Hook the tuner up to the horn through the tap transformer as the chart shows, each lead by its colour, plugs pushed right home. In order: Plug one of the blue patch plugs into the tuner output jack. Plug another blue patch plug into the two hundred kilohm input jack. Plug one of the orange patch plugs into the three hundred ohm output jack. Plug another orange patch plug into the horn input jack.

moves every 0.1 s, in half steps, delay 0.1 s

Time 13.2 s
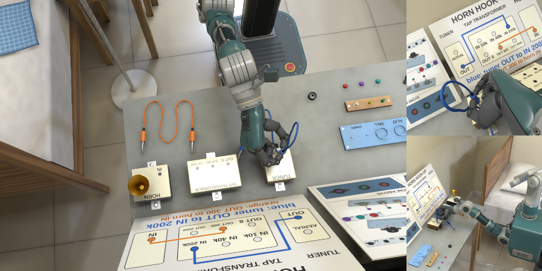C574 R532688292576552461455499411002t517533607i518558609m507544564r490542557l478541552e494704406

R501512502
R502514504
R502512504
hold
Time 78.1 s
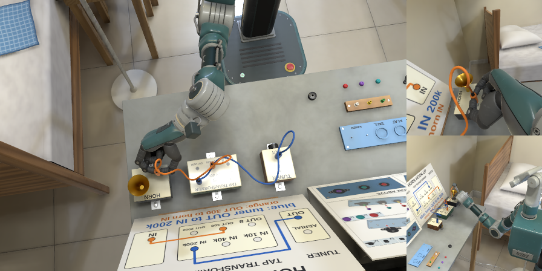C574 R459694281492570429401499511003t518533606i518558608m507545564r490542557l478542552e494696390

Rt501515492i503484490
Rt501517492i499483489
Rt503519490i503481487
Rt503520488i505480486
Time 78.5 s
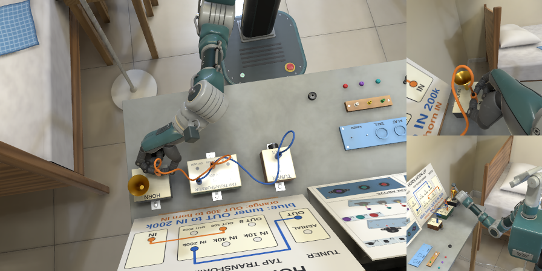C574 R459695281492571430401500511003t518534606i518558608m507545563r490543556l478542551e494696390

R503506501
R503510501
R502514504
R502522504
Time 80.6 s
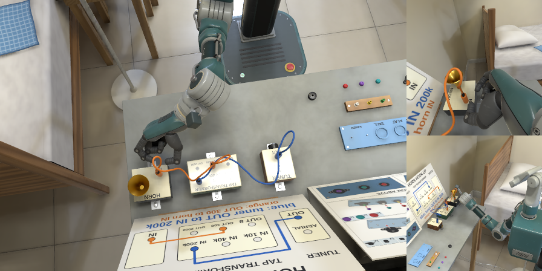C574 R459694290492570429401499511016t518525606i517567607m507544569r490542560l478540554e493700397

R512430565r500500502l500500502
R509430558r500500502l500500502e490500502
R508434551m500500501e487494495
R505444540
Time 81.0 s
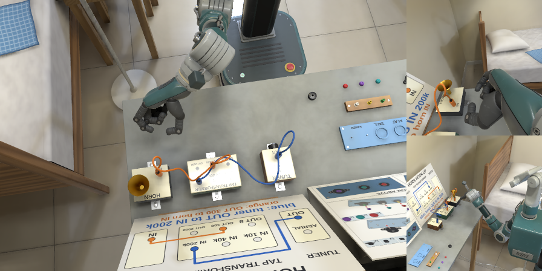C574 R461680304492570429401499511016t517525606i517568607m507543573r490541565l478539558e492702400

R504458529r500499501
R502476514
R502490505
hold
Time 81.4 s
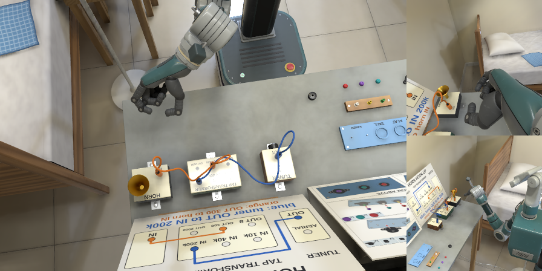C574 R462672310492570429401499511016t517525606i517568607m507543574r490540566l478539559e491701399

hold
hold
hold
hold
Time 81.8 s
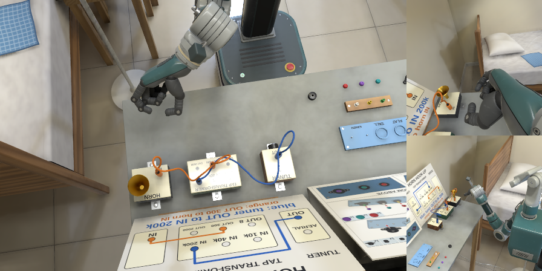C574 R462672310492570429401499511016t517525606i517568607m507543574r490540566l478539559e491700399

hold
hold
hold
hold
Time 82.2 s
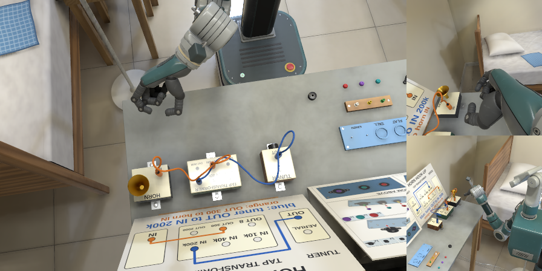C574 R462672310492570429401499511016t517525606i517568607m507543574r490540566l478539559e491701399

done
